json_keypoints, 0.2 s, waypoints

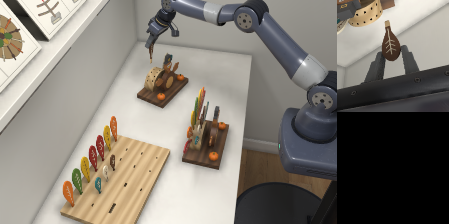R 754 -270 285, 44 -1 -90, 27 96 12, 33. Base. Camera 383 1001 1096, 16 -72 -68, -98 -22 0
{"arm": {"points": [701.1, -268.9, 392.7, 747.3, -295.7, 282.1, 761.5, -245.2, 288.4]}, "base": [0.0, 0.0, 0.000]}

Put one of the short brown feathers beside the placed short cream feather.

{"arm": {"points": [679.6, -337.5, 333.1, 727.1, -357.0, 222.6, 741.2, -318.3, 229.8]}, "base": [0.1, 0.6, 0.000]}
